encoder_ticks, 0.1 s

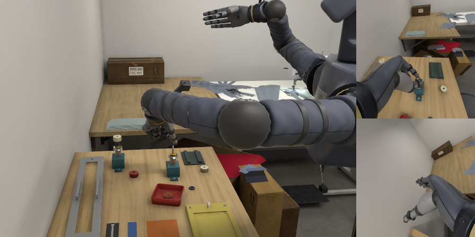R joints 120 72 -68 137 -126 97 -28, 462 -292 462, 91 37 -17, 37 -93 -4, 96, tips 15 -12 123, 21 106 124, 4 106 125, -13 107 122, -28 104 102. L joints 100 40 -104 90 131 -47 -5, 537 52 119, -37 -33 -87, -66 75 0, 2, tips 15 -33 125, 16 -58 126, 6 -44 67, -10 -41 60, -21 -40 54. Torso joints 627. Base. Camera 345 1055 545, 16 -93 -33, -98 -17 1
3413,2868,1276,3604,617,3146,1732,96,15,-12,123,21,106,124,4,106,125,-13,107,122,-28,104,102,3183,2503,868,3073,3537,1518,1988,2,15,-33,125,16,-58,126,6,-44,67,-10,-41,60,-21,-40,54,627,0,0,2048

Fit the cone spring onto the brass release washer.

3413,2868,1276,3603,617,3146,1732,96,15,-12,123,21,106,124,4,106,125,-13,107,122,-28,104,102,3172,2504,868,3073,3532,1524,1984,0,17,-40,123,17,-50,124,6,-45,66,-11,-42,59,-21,-40,54,627,0,0,2048
